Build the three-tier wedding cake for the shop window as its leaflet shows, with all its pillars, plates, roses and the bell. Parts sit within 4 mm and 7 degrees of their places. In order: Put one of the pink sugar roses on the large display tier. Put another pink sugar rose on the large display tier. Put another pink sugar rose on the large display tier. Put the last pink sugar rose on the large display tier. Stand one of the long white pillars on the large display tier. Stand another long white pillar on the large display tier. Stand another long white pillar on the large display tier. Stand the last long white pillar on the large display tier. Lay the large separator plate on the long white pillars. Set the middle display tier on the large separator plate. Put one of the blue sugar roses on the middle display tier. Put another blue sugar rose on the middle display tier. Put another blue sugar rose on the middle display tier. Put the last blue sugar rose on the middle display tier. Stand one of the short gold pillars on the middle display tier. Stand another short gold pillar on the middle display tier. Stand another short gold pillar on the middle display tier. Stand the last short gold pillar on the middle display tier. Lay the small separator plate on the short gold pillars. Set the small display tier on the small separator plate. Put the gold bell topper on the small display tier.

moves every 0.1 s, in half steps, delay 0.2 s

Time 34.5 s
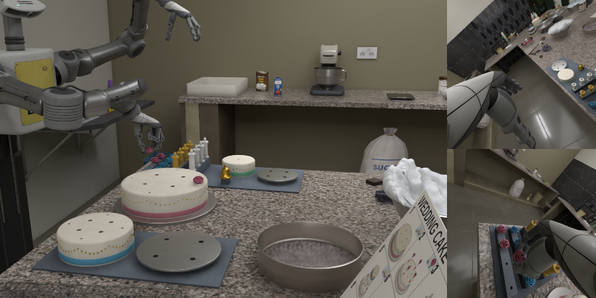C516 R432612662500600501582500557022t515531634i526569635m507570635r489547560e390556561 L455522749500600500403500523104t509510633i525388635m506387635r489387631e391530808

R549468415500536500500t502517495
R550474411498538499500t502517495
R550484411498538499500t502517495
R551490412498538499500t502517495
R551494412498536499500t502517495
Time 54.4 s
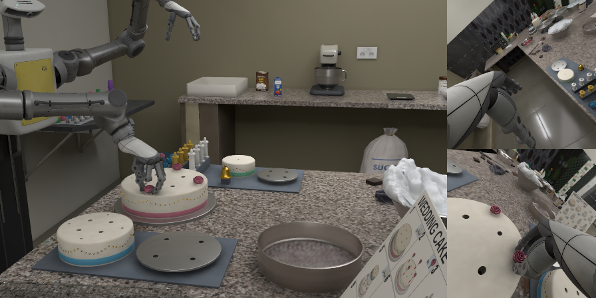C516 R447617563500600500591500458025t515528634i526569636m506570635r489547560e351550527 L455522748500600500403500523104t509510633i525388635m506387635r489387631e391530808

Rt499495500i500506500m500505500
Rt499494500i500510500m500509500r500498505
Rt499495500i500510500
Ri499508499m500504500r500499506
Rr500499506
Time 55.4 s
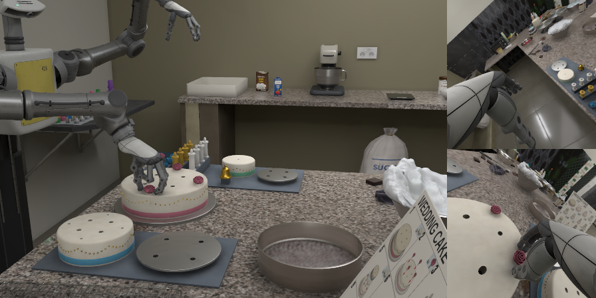C516 R447617563500600500591500458041t514522634i526580635m506578635r489544571e350550527 L455522748500600500403500523104t509510633i525388635m506387635r489387631e391530808

Rt501515497i500494499m500493498r500500497
R498500499t500499500i500498500m500502500r500500501
Rr500500502
Rt498491501
Rt499495501
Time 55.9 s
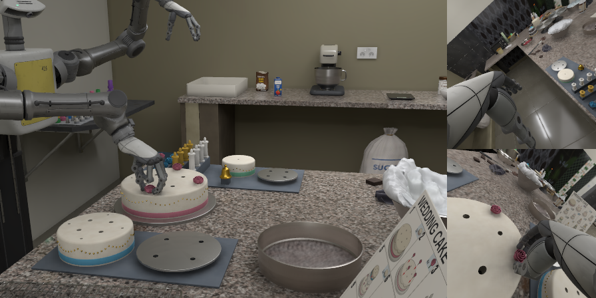C516 R447617563500600500591500458030t515529633i525576635m506575634r489543570e350550527 L455522748500600500403500523104t509510633i525388635m506387635r489387631e391530808

Rt499496501
R497498501
R496488500
R497472501
R498444503500500500500t500501500
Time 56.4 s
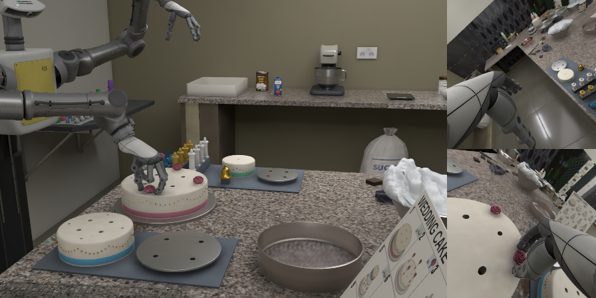C516 R447616563500600500591500458039t514522635i525578635m506578635r489544571e350550527 L455522748500600500403500523104t509510633i525388635m506387635r489387631e391530808

R498426511500498500500
R496430533500492500500
R494450558500486500500
R493474586499480502500
R492492609499474502500
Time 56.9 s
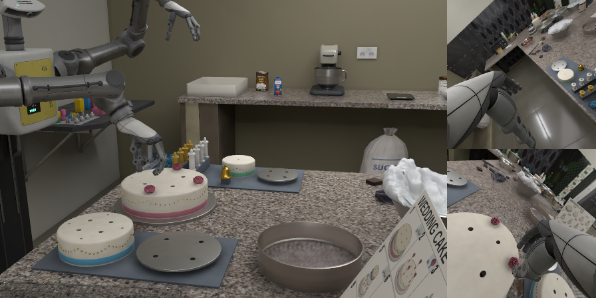C516 R447602569501600500593499462039t514523635i525578635m506578635r489544571e351544528 L455522748500600500403500523104t509510633i525388635m506387635r489387631e391530808

R491502622500470500500
R491504627502470501500
R489502626502470501500
R489502626500470500500
R489502626500468500500
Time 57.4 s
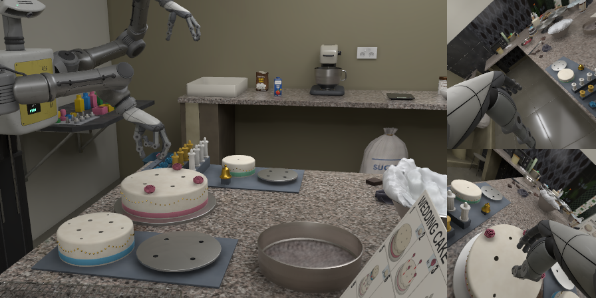C516 R444601600500600500599500487039t514523635i525578635m506578635r489544571e364546535 L455522749500600500403500523104t509510633i525388635m506387635r489387631e391530808

R489502626502468501500
R489502626502470501500
R489502626501470498500
R489504626501470498500
R490506624502470501500
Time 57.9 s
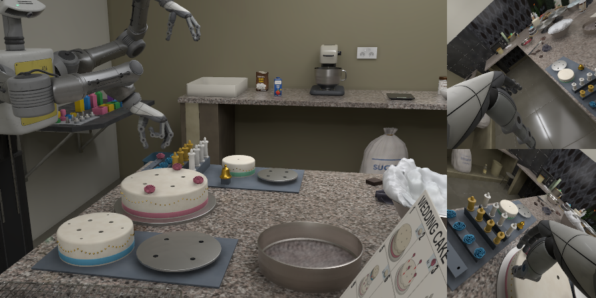C516 R442602633500600499599500515039t514523635i525578635m506578635r489544571e382549549 L455522749500600500403500523104t509510633i525388635m506387635r489387631e391530808

R490508624502468501500
R488510623501468498500e554522582
R488510623501470498500e551522584
R489510621503470499500e545524590
R490512612503472499500
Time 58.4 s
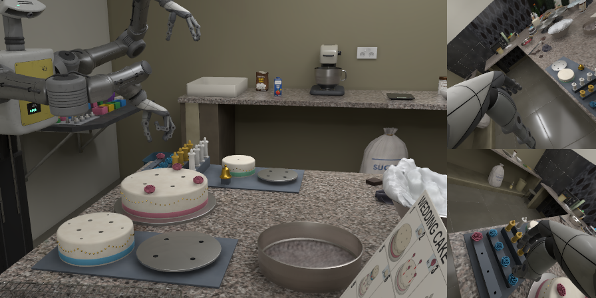C516 R439605666500600499591501541039t514523635i525578635m506578635r489544571e397553571 L455522749500600500403500523104t509510633i525388635m506387635r489387631e391530808

R490514598501476498500
R493524574501482498500
R496532552503488499500
R496532528503492499500
R497522512
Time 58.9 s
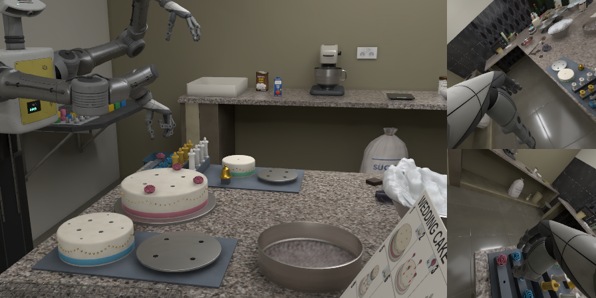C516 R437611689499600499581501558039t514523635i525578635m506578635r489544571e403557589 L455522749500600500403500523104t509510633i525388635m506387635r489387631e390529808

R496510502
hold
hold
R498498499
R498502499
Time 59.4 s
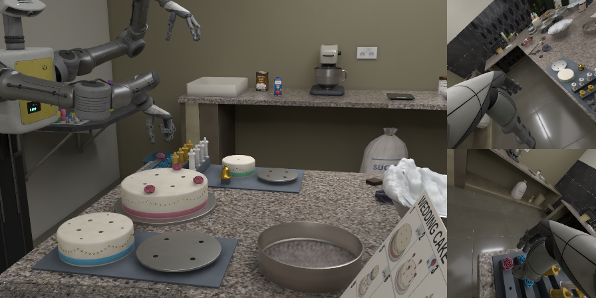C516 R437614691500600499580501560039t514523635i525578635m506578635r489544571e403559590 L455522749500600500403500523104t509510633i525388635m506387635r489387631e390529808

R497516498
R496532500501498498500
R494544501
R494550501
R496544500
R497536498e494532501
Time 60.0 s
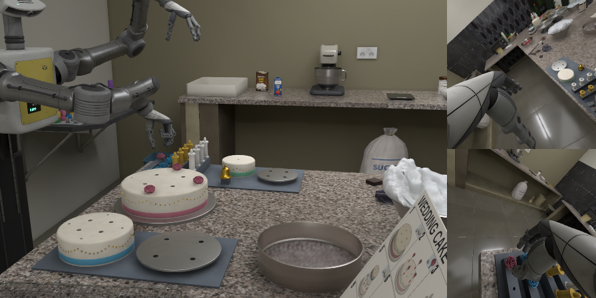C516 R437622692500600500580500560039t514523635i525578635m506578635r489544571e403565590 L455522749500600500403500523104t509510633i525388635m506387635r489387631e390529808

R497524498
R497516498
hold
hold
hold
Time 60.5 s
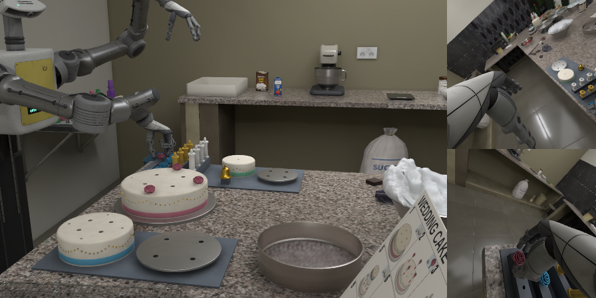C516 R436629692500600500580500560039t514523635i525578635m506578635r489544571e402569590 L455522749500600500403500523104t509510633i525388635m506387635r489387631e391529808

hold
hold
R497498498
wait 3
Rt501505500i500497500m500497500
Rt501506500i500495500m500496500
Rt501506500m500495500
Rt501506500i500495500m500496500
Rt501505500i500495500m500496500
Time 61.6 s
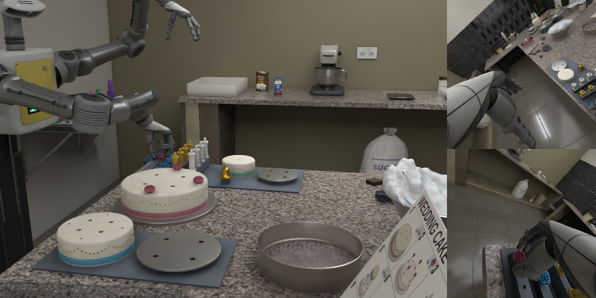C516 R436629692500600500580500560031t515527635i525574635m506575635r489544571e402569590 L455522749500600500403500523104t509510633i525388635m506387635r489387631e391529808

Rt500502500i500495500m500498500
Rt500503499i500499500
Rt501510497i499497499m500496499r500500498
Rt502517495i499494498m500493498r500500497
Rt502518495i499492498m500492497r500500497
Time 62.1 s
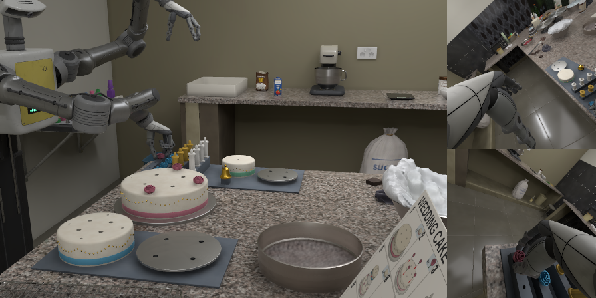C516 R436629692500600500580500560025t515530635i526571636m506572635r489544571e402569590 L455522749500600500403500523104t509510633i525388635m506387635r489387631e391529808

Rt501517495i499491497m500491496r500500497
Rt501517495r500500497
Rt501517495r500500497
Rt501517495m500492497r500500497
Rt501517495r500501497
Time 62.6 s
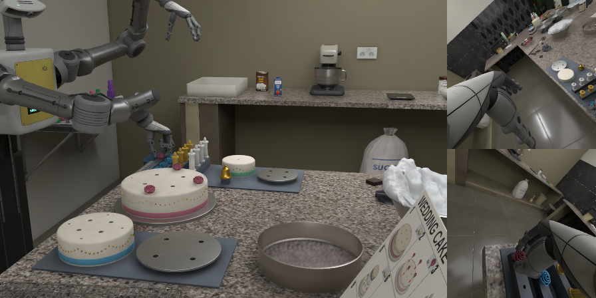C516 R436629692500600500580500560023t515532634i526570635m507571635r489544566e402569590 L455522749500600500403500523104t509510633i525388635m506387635r489387631e391529808

R498492499t501517495r500501497
R498480499t501517495r500501497
R497460498t501517495
R497438498t501517495r500501498
R495426490500502500500t501517495
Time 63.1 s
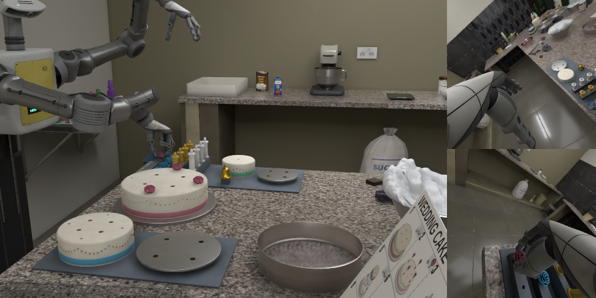C516 R436627692500600500580500560023t515532634i526570635m507571635r489545562e402567590 L455522749500600500403500523104t509510633i525388635m506387635r489387631e391529808

R494422475502504501500t501517495r500502499
R492436450502508501500t501517495
R490458418500512500500t501517495e478478434
R487476394499518502500t501517495e465492416
R485484382499520502500t501517495e456490408
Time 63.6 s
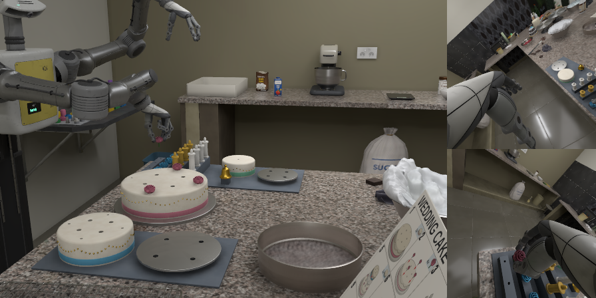C516 R436610685501600501582499557023t515532634i526570635m507571635r489547560e401557581 L455522749500600500403500523104t509510633i525388635m506387635r489387631e391530808

R485488374499522502500t501517495e447490405
R483490373499522502500t501517495e440488405
R483490373499522502500t501517495
R484490372499520502500t501517495
R484490372499520502500t501517495
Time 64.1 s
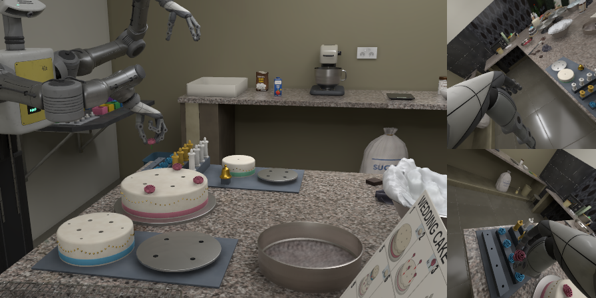C516 R433606654500600501591499541023t515532634i526570635m507571635r489547560e386553555 L455522749500600500403500523104t509510633i525388635m506387635r489387631e390530808

R484488372499522502500t501517495
R484488372500522500500t501517495
R485490374500522500500t501517495
R484492383499520502500t501517495
R487494394499518502500t501517495
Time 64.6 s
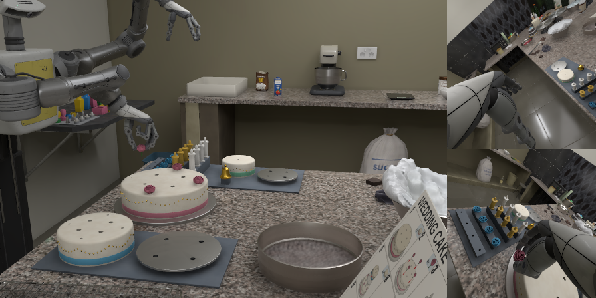C516 R430604621501600501597499523023t515532634i526570635m507571635r489547560e363548534 L455522749500600500403500523104t509510633i525388635m506387635r489387631e390530808

R490504415499514502500t501517495
R492518438500510500500t501517495
R494526461500506500500t501517495
R496524476500504500500t501517495
R496514488t501517495
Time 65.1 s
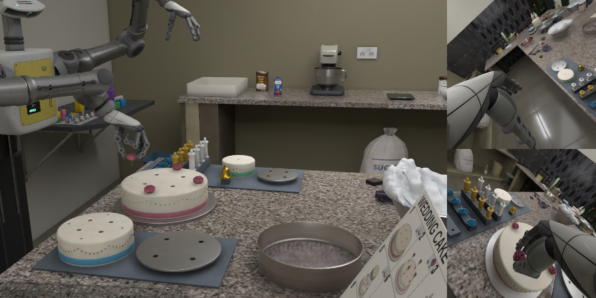C516 R428605599500600501599500510023t515532634i526570635m507571635r489547560e348546526 L455522748500600500403500523104t509510633i525388635m506387635r489387631e391530808

R496506495498502499500t501517495
Rt501517495
Rt501517495
Rt501517495
Rt501517495
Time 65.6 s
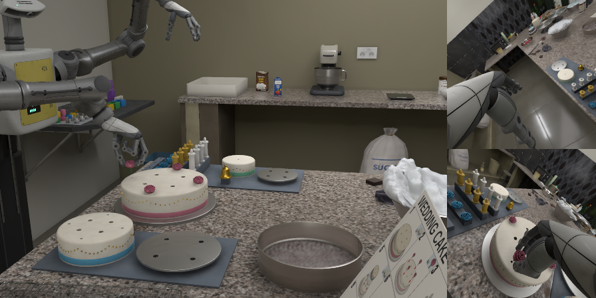C516 R427608596500600501600500508023t515532634i526570635m507571635r489547560e347546526 L455522748500600500403500523104t509510633i525388635m506387635r489387631e391530808

Rt501517495
R499498502t501517495
Rt501517495
Rt501517495
Rt501517495
Rt501517495
Rt501517495
Rt501517495
Rt501517495
Rt501517495
Rt501517495
Rt501517495
Rt501517495
R498500499t501517495
R498506499499500502500t501517495
R498514499t501517495
